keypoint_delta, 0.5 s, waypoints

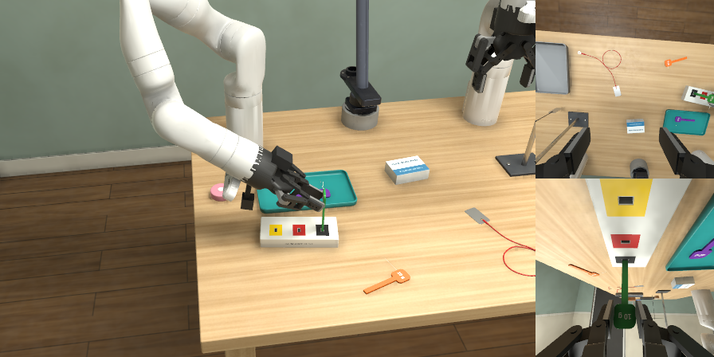R 77 685 849, 83 56 -2, 2 1 100, 29. L 414 464 896, 0 100 0, -98 0 -21, 85. Camera 799, -1 60 80, 100 1 0

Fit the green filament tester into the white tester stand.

R500511500501501529500501472 L499500500
